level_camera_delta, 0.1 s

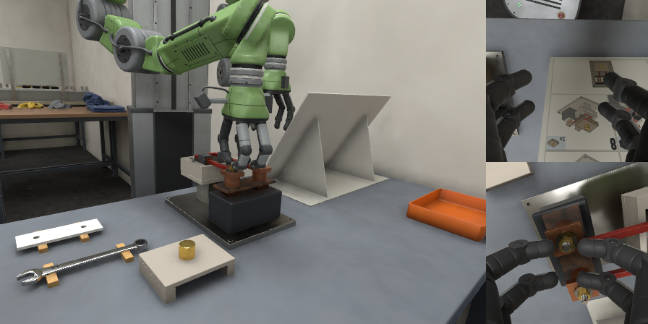R 5 149 537, 0 100 0, -40 0 92, 20, tips 19 -18 130, 18 17 131, -18 17 131, -18 -17 131. L 82 103 828, -1 100 0, 78 0 63, 72, tips 18 44 146, 18 -44 147, -18 -44 147, -18 44 147. Base. Camera 271, 1 25 97, 100 -5 0

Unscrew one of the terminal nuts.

R501501491500558500501t500500500i500500500m500500500r500500500 L500500500500500500501t500499500i500500500m500500500r500500500 B500500500
